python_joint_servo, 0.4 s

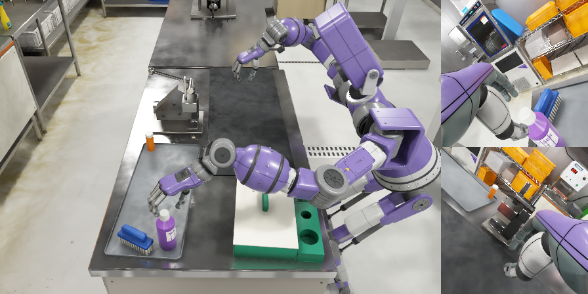R joints 150 77 -88 124 -97 76 -139, 484 -264 198, 10 2 -100, 98 15 10, 24, tips 15 27 124, 21 67 125, 4 67 125, -13 67 121. L joints 123 47 -68 62 49 -64 36, 744 402 176, 28 10 -96, -90 -33 -29, 52, tips 16 -14 124, 21 -80 125, 4 -80 125, -13 -81 122. Torso joints 317. Base. Camera 615 1105 958, -2 -77 -63, -100 2 0
right.servo_j([2.620, 1.337, -1.539, 2.161, -1.688, 1.333, -2.428])
right.gripper.move(0.024)
right.move_thumb(0.015, 0.027, 0.124)
right.move_index(0.021, 0.067, 0.125)
right.move_middle(0.004, 0.067, 0.125)
right.move_ring(-0.013, 0.067, 0.121)
left.servo_j([2.154, 0.813, -1.185, 1.089, 0.853, -1.116, 0.631])
left.gripper.move(0.052)
left.move_thumb(0.016, -0.014, 0.124)
left.move_index(0.021, -0.080, 0.125)
left.move_middle(0.004, -0.080, 0.125)
left.move_ring(-0.013, -0.081, 0.122)
torso.move(0.317)
base.move(0.000, 0.000, 0.000)

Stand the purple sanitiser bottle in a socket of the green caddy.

right.servo_j([2.619, 1.336, -1.540, 2.160, -1.688, 1.332, -2.429])
right.gripper.move(0.025)
right.move_middle(0.004, 0.066, 0.125)
left.servo_j([2.091, 0.796, -1.186, 1.064, 0.820, -1.050, 0.658])
left.move_index(0.021, -0.081, 0.125)
